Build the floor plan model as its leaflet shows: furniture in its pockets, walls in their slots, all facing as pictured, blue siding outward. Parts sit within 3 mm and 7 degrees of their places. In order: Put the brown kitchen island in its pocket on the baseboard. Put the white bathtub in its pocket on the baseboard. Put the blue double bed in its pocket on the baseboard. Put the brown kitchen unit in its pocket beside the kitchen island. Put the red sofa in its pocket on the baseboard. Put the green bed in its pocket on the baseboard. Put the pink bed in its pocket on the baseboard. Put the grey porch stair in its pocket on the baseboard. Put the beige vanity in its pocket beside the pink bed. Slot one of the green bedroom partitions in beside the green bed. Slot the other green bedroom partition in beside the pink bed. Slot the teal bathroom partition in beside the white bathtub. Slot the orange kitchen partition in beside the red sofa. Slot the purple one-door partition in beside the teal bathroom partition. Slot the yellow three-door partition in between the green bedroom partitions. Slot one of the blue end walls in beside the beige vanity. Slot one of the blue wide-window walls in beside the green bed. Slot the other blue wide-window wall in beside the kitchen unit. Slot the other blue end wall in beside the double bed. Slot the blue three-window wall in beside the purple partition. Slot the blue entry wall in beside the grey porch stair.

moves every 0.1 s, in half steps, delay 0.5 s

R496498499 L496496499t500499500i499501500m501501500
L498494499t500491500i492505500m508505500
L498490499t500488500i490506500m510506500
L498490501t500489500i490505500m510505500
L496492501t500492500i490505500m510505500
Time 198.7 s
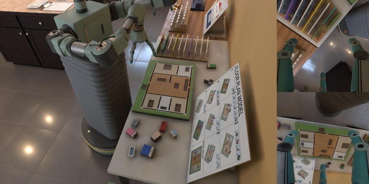C545 R489665492500600500560500580142t500418647i571541647m429541647e453623434 L529661628500600500440500420142t500582647i571459647m429459647e533613560

Lt500494500i490505500m510505500
Lt500495500i490506500m510506500
Lt500495500i491506500m509506500
Lt500493500i490506500m510506500
Lt500492500i490506500m510506500
L496496499t500491500i490506500m510506500
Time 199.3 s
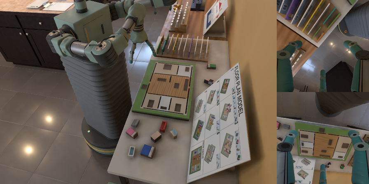C545 R489665492500600500560500580142t500418647i571541647m429541647e453623434 L529660628500600500440500420120t500568647i559466647m441466647e533612560

L494494500t500491500i490506500m510506500
Lt500492500i490506500m510506500
Lt500492500i489506500m511506500
L496496499t500489500i490506500m510506500
Lt500488500i495503500m505503500
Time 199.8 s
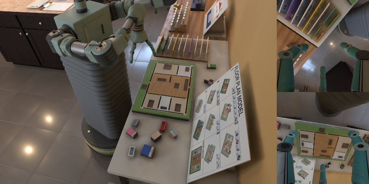C545 R489665492500600500560500580142t500418647i571541647m429541647e453623434 L529660628500600500440500420094t500560647i545474647m455474647e533612560

Lt500488500i496502500m504502500
Lt500491500
Lt500493498i489506496m511506496
Lt500496500i499501500m501501500
Lt500493498i493504497m507504497 B504495497
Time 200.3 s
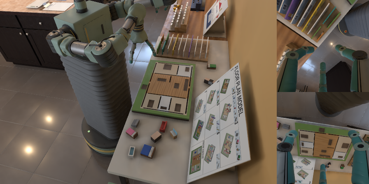C545 R489665492500600500560500580142t500418647i571541647m429541647e453623434 L528659628500600500440500420059t500545647i529483647m471483647e533612560

Lt500498501i504498502m496498502 B511485493
B520472487
B528461482
B535453478
Li501499500m499499500 B538447476
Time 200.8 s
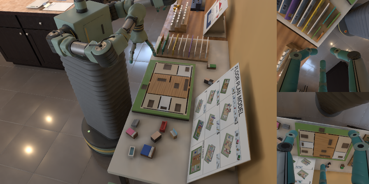C545 R489665492500600500560500580142t500418647i571541647m429541647e453623434 L528659628500600500440500420036t500531646i521488645m479488645e533612560

B539446475
B537448475
B533454478
B527462482
B520473487
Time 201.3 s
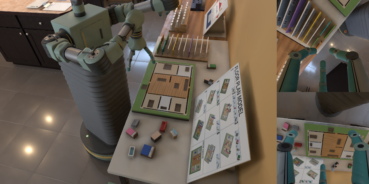C545 R487665471500600500563500577142t500418647i571541647m429541647e447623414 L532659605500600500436500423040t500529647i524486647m476486647e533611535

R499496507 B511485492
hold
hold
hold
hold
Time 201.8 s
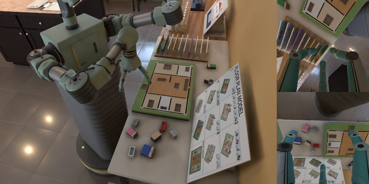C545 R480665434500600500569500572142t500418647i571541647m429541647e438623382 L536659564500600500431500428041t500529647i525486647m475486647e532611497

hold
R495500489
hold
hold
hold
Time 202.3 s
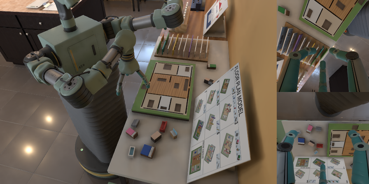C545 R479665430500600500570500571142t500418647i571541647m429541647e435623377 L536660560500600500430500429041t500529647i525486647m475486647e531611491

hold
hold
R494498496t500501500i499500500m501500500
R476502484500498500500t500509500i492496500m508496500 L497492497
R452506471500494500500t500512500i490494500m510494500 L496490500
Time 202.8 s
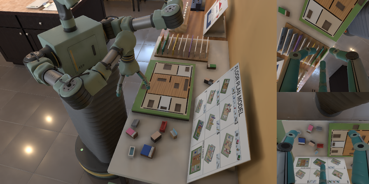C545 R479665429500600500570500571142t500418647i571541647m429541647e435623377 L536659558500600500430500429041t500529647i525485647m475485647e531612490

R423510453500492500500t500511500i491494500m509494500 L496490502
R400512437500488500500t500508499i491495499m509495499
R384516426500486500500t500506500i491495500m509495500
R378518421500482500500t500505500i491495500m509495500
R375518420500482500500t500506500i490494500m510494500
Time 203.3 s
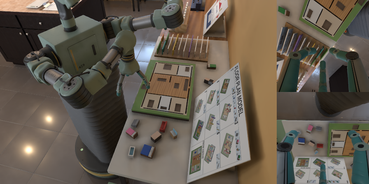C545 R478665429500600500570500571142t500421647i568540647m432540647e435623376 L536659559500600500430500429041t500529647i525485647m475485647e531611490

R375516420500480500500t500507500i490494500m510494500
R373518420501480502500t500508500i490494500m510494500
R373518420501480502500t500508500i490494500m510494500
R373518420501480502500t500508500i490494500m510494500
R375518420498480501500t500508500i490494500m510494500
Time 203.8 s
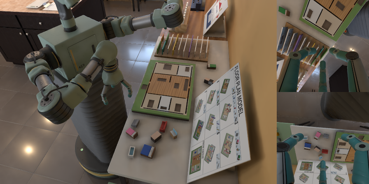C545 R458668416500600500563500577109t500435647i553531647m447531647e416626362 L536658559500600500430500429041t500529647i525485647m475485647e531611491

R375518420498480501500t500508500i489494500m511494500
R375518420498480501500t500511500i490494500m510494500
R376516421500480500500t500512500i495497500m505497500
R376518421500480500500t500512500i497498500m503498500
R376518421500480500500t500505500i498499500m502499500
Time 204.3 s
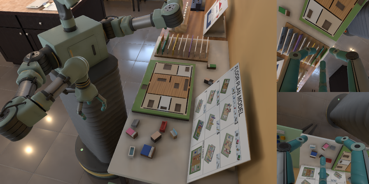C545 R432673398501600500551499586079t500447647i538522647m462522647e382629350 L536659559500600500430500429041t500529647i525485647m475485647e531611491

R378518421498482501500t500506498i489494496m511494496
R381516424498484501500t500504500i499500500m501500500
R390516428498486501500t500507499i493496498m507496498
R410512444498488501500t500513496i487493494m513493494
R431508458498490501500t500501501i504502501m496502501
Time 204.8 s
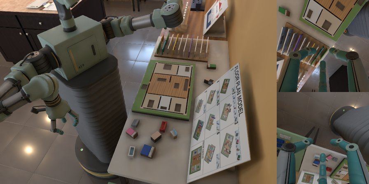C545 R405677380501600501538499593051t500463647i527516647m473516647e341631355 L536658559500600500430500429041t500529647i525485647m475485647e531611491

R460504478
hold
hold
hold
hold
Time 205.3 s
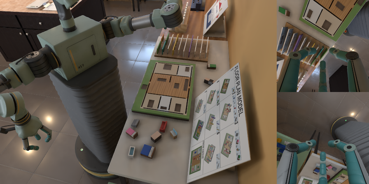C545 R381681364501600501527499596030t500473645i518511644m482511644e311634372 L536658559500600500430500429041t500529647i525485647m475485647e531611491

hold
hold
R499496503
R499494503 L500500504
hold
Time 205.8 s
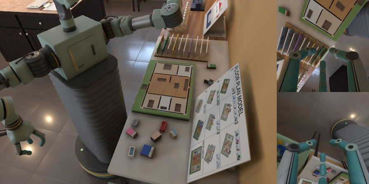C545 R376682361500600500524500597043t500471647i526515647m474515647e307634375 L536658558500600500430500429041t500529647i525485647m475485647e531611490

hold
hold
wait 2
L498496501501502502500
L496496502503504503500
L494494501504506505500
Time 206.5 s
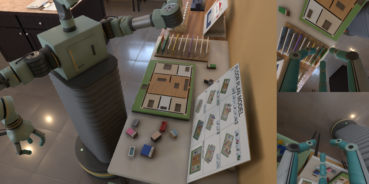C545 R376681361500600500524500597043t500471647i526515647m474515647e307634375 L536659559500600500430500429041t500529647i525485647m475485647e531611491

L491494500508510508500e499518483
L488490497509514511500e499526478
L487490495513516514500e499536474
L484486494516520517500e498540470
L483486492517522519500e497544469
L480482489519526522500e495550463
L478482486520526526500e493554464
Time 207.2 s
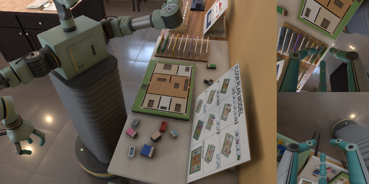C545 R376681361500600500524500597043t500471647i526515647m474515647e307634375 L535658559497600503427500432041t500529647i525485647m475485647e531612490

L477480482522530530500e490566457
L475480478522532534500e486568458
Re505502496 L475478474523532538500e485576456
L476478469523534542500e479584457
L475474463525534546500e475588459
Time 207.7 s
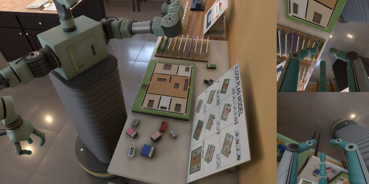C545 R376681361500600500524500597043t500471647i526515647m474515647e307634375 L531655557485597517417497444041t500529647i525485647m475485647e531620484

L473478457524534550500e469594459
L472480451523534553500e459606457
L471480445523534558500e453606462
L471484439522532560500e445610465
L469490430522530565500e435616467
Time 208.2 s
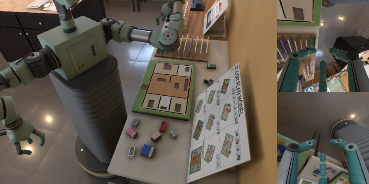C545 R376681361500600500524500597043t500471647i526515647m474515647e307635375 L526650552467586539409481464041t500529647i525485647m475485647e528635474

L467494425523526566500e429616472
L464498419523524571500e419618479
L460504415523522571500e410618485
L460506409523518573500e401616493
L467504401533516571500e399612505
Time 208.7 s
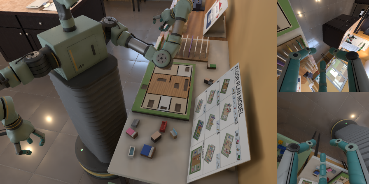C545 R376681361500600500524500597043t500471647i526515647m474515647e307634375 L519645540450559563416449481041t500529647i525485647m475485647e519657466

L495486391559516559500e412602524
L539466380586522536500e444584542
L577452372605532510500e483560556
L598456365612542492500e512540562
L600472355614552487500e523532566
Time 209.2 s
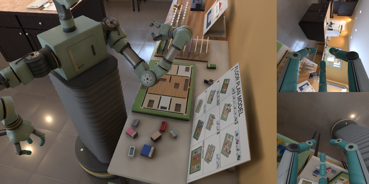C545 R375682361500600500524500597043t500471647i526515647m474515647e307634375 L511644522442517580449416481041t500529647i525485647m475485647e501683462

L595496344617558488500e524528568
L588528332618564494500e523528571
L577560317626570499500e525526581
L553588304639570502500e527526595
L516600303646562499500e529524605
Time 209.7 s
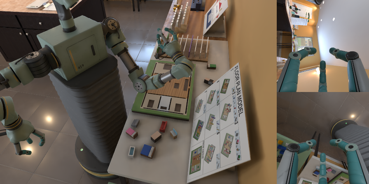C545 R376682361500600500524500597043t500471647i526515647m474515647e307634375 L522636494460452578455436438041t500529647i525485647m475485647e490701470

L471596316636552492500
L432582331618548490500
L400568343600552493500
L376562352589556498500
L353560359584556498500
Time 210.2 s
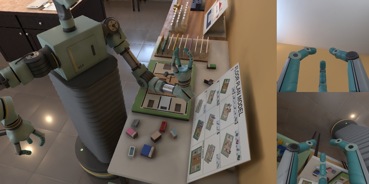C545 R375681361501600500524500597043t500471647i526515647m474515647e307634375 L539644453484403519421501439041t500529647i525485647m475485647e495707486

L334554368578552488500
L329540381564546463500
L345524400545536434500e565434449
L375516424527530414500e577414436
L407518443517524405500e575404432
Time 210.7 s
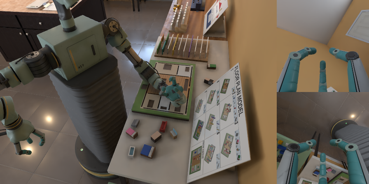C545 R375681361500600500524500597043t500471647i526515647m474515647e307634375 L520662415472417451408537491041t500529647i525485647m475485647e498710502

L436526454512522403500e574396435
L464532463510518404500e567392440
L489538470511514406500e559392446
L511542475510512408500
L533540481511510410500
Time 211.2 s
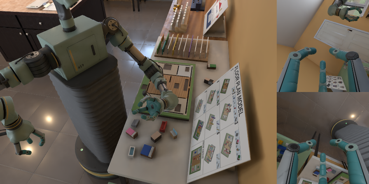C545 R376681361500600500524500597043t500471647i526515647m474515647e307634375 L486672391433458439430564533041t500529647i525485647m475485647e506702497

L553536486510508415500
L571528488509504417500
L584520491510502419500
L592514496511500421500e518406477
L591512504513500426500
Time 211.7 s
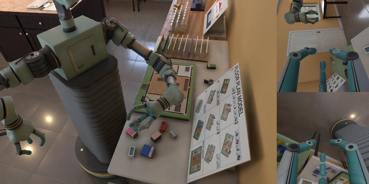C545 R376681361500600500524500597043t500471647i526515647m474515647e307634375 L480683383417518447491589545041t500529647i525485647m475485647e520681485

L577518512518502433500
L557526521524504441500e498438470
L534536529530506450500e491456469
L515544535533506457500e486470463
L503548536534506463500e482482464
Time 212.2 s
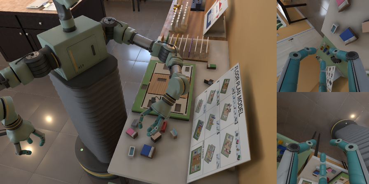C545 R376681361500600500524500597043t500471647i526515647m474515647e307634375 L497690381442566453544574551041t500529647i525485647m475485647e527658480

L495546537533504466500e480486461
L493544538531502471500e480492465
L490538537528502474500e480492465
L492532532525502478500e480496469
L492526527520502480500e482502475
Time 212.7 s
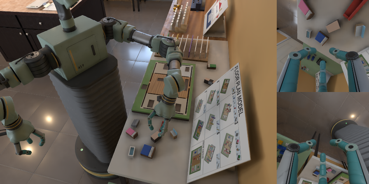C545 R375682361500600500524500597043t500471647i526515647m474515647e307634375 L508699386472591471569540560041t500529647i525485647m475485647e527646475

L493522525517500484500e485506480
L494516520511500486500
L496510517509500490500
L498504510506500493500
L499500507
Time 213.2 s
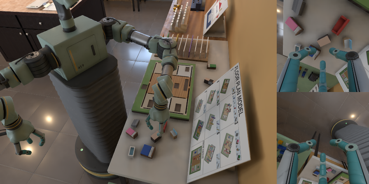C545 R376681361500600500524500597043t500471647i526515647m474515647e307634375 L507708394491599492576512564041t500529647i525485647m475485647e524643469

hold
hold
hold
hold
hold
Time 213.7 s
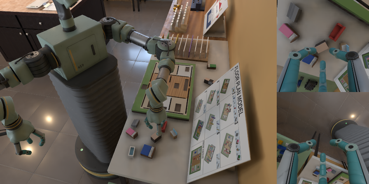C545 R375682361500600500524500597043t500471647i526515647m474515647e307634375 L506711397500600500577500564041t500529647i525485647m475485647e522644466

L502496504
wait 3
L501512502
L501528502
L499540503
L499538503
L499524503
L499512503
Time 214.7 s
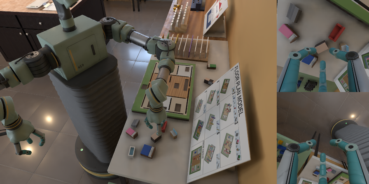C545 R375681361500600500524500597043t500471647i526515647m474515647e307634375 L506711397500600500576500564041t500529647i525485647m475485647e522644466

hold
hold
hold
L499508503
L499520503
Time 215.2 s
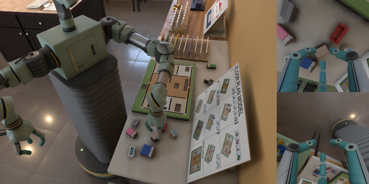C545 R376682361500600500524500597043t500471647i526515647m474515647e307634375 L506718397500600500576500564041t500529647i525485647m475485647e521648466

L499532503
L500536504t500495500i496503500m504503500
L500532504t500494500i495503500m505503500
L499524503t500494500m505503500
L499512503t500497499i497502499m503502499
Lt500495497i493504496m507504496
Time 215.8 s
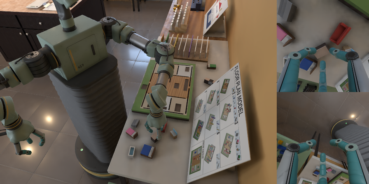C545 R375681361500600500524500597043t500471647i526515647m474515647e307634375 L506720397500600500577500564041t500529647i525485647m475485647e521649465

Lt500493496i489506494m511506494
Li489505495m511505495
hold
Li489503496m511503496
hold
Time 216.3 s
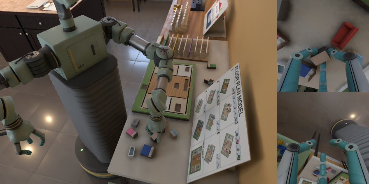C545 R376681361500600500524500597043t500471647i526515647m474515647e307634375 L506727397500600500576500564033t500523647i522488647m478488647e520654465

hold
L501488502t500496499
L502476504
L504452509500496500500
L511434519500492500500i488503496m512503496
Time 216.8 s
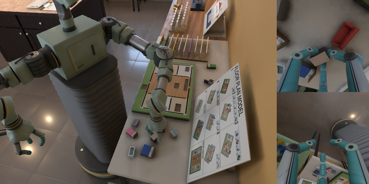C545 R376681361500600500524500597043t500471647i526515647m474515647e307634375 L506727397500600500576500564029t500521645i521490646m479490646e520654465

L529424546500488500500
L549428577500484500500
L566450604498480501500
L575474620498478501500
L575492626498476501500
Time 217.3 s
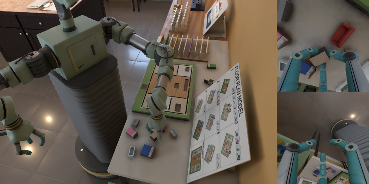C545 R376682361500600500524500597043t500471647i526515647m474515647e307634375 L507723398500600500576500565029t500521645i521489646m479489646e520652466

L573496630501476502500
L566498630501474502500i487503495
L562498635501474502500m513503495
L556498637500474500500t500497499
L553498640500474500500
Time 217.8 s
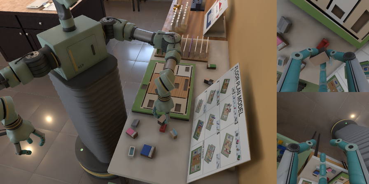C545 R375681361500600500524500597043t500471647i526515647m474515647e307634375 L517712413500600499568501574029t500520645i521489646m479489646e531644482

L547498641500474500500
L543498643500476500500i488503495
L537498643500476500500m513502495
L535500644501478502500
L530506638501478502500i488502496
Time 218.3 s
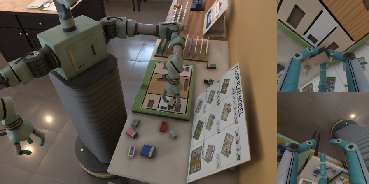C545 R375682361500600500524500597043t500471647i526515647m474515647e307634376 L532712444500600498551501586029t500520645i520489646m479489646e538644512

L526514624501482502500
L518528595500486500500t500498499
L510534563500490500500i487502495
L505532531
L501520513
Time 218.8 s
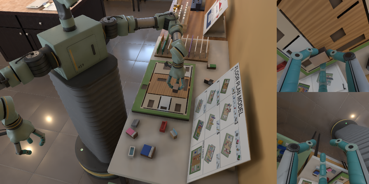C545 R376681361500600500524500597043t500471647i526515647m474515647e307634376 L541712474500600498535502594029t500520645i521489646m480488646e535643542

L499510503
hold
L498500501
hold
hold
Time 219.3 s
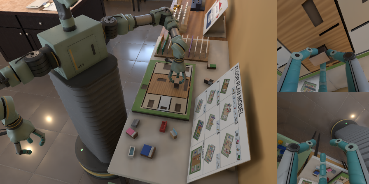C545 R376681361500600500524500597043t500471647i526515647m474515647e307634375 L544718491499600498526502596029t500520645i521488646m480488646e529643559

hold
Lt500499500
hold
L497498499
hold
Lm513502495
hold
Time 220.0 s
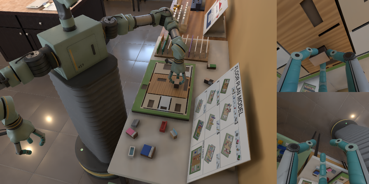C545 R376681361500600500524500597043t500471647i526515647m474515647e307634375 L544719491499600498526502596029t500520645i521488646m480488646e529643559

hold
L499500503
L497504503
L497508503
L497512503
L498512501
L498510501i490502497m510502497
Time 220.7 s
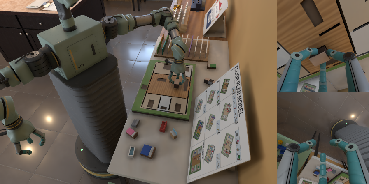C545 R376681361500600500524500597043t500471647i526515647m474515647e307634375 L544719490500600498526502596029t500520646i521489646m480488646e529643558

Lt500499500i497500499m503501499
Lt500501500i501500500m499500500
Lt500502500i502499500m498499500
Lt500504500i503498500m498498500
Lt500505500i503497500m497497500
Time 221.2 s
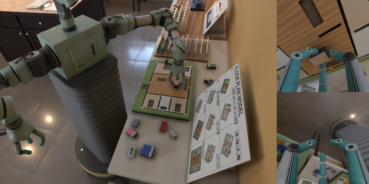C545 R376681361500600500524500597043t500471647i526515647m474515647e307634375 L544721491499600498526502596029t500521646i521489646m480488646e529644558

hold
Lt500504500i501499500
hold
Lt500503500i501500500
Li501499500m499500500
Lt500501500
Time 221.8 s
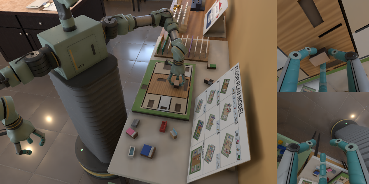C545 R376681361500600500524500597043t500471647i526515647m474515647e307634375 L544722491499600498526502596038t500525646i524486646m476486646e529645558

Lt500500501
Lt500500501
L501496502
L499486503
L498472501
L498446501500508500500
L497418499500516500500
L494388492500526500500
L483372477500532500500
